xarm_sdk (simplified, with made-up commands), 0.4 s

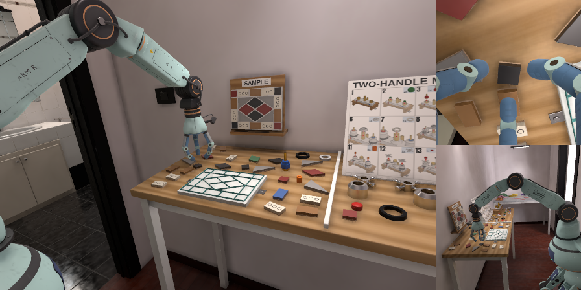R 592 -69 49, 1 1 -100, -77 -63 -1, 42, tips 0 -30 146, 25 14 146, -25 14 146. Base. Camera -101 -572 348, 82 49 -30, 48 -87 -11
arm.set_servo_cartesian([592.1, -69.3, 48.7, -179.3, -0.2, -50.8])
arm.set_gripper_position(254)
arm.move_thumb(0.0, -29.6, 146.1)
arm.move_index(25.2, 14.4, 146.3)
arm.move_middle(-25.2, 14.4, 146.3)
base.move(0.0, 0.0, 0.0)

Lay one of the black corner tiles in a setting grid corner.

arm.set_servo_cartesian([578.9, -69.0, 47.6, -179.5, -0.4, -34.0])
arm.set_gripper_position(246)
arm.move_thumb(0.0, -28.8, 146.5)
arm.move_index(24.8, 14.4, 146.4)
arm.move_middle(-24.8, 14.4, 146.4)
